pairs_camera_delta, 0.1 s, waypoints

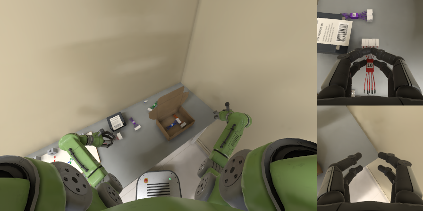R 469 60 802, 17 -7 98, 97 -14 -17, 37, tips 18 -27 146, 18 27 147, -18 27 147, -18 -27 146. L -331 236 754, 48 21 85, 58 66 -49, 0, tips 18 7 142, 18 -5 141, -18 -15 146, -18 15 146. Base. Head -3 53. Camera 830, 0 -60 -80

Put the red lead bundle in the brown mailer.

R: position x=+1 y=+0 z=+0 grip=-1 thumb thumb_x=+0 thumb_y=+0 thumb_z=+0 index index_x=+0 index_y=+0 index_z=+0 middle middle_x=+0 middle_y=+0 middle_z=+0 ring ring_x=+0 ring_y=+0 ring_z=+0 | L: position x=+0 y=+0 z=+0 rotation rx=+0.1 ry=+0.1 rz=+0.0 grip=+11 thumb thumb_x=+0 thumb_y=+9 thumb_z=+3 index index_x=+0 index_y=-11 index_z=+4 middle middle_x=+0 middle_y=+2 middle_z=-1 ring ring_x=+0 ring_y=-2 ring_z=-1 | base forward=+0 left=+0 turn_left=+0.0 | head pan=-0.3 tilt=+0.1
